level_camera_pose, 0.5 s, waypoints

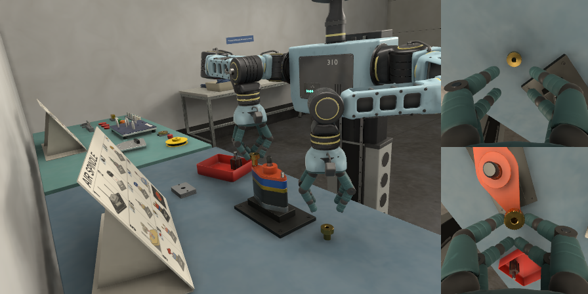R 58 281 817, -1 100 0, -98 -1 -19, 22, tips 19 -19 130, 19 19 131, -19 6 126, -19 -8 127. L 200 356 639, 0 100 0, -98 0 20, 39, tips 19 28 131, 19 -28 131, -19 -28 132, -19 28 131. Base. Camera 1297, -3 30 95, 99 11 0
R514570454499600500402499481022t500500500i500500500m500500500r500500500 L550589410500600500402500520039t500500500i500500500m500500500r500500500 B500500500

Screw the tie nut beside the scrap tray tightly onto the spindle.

R518570454500600500418500557022t500499501i500501500m500501500r500499500 L550589410500600500402500519039t500501500m500499499r500501500
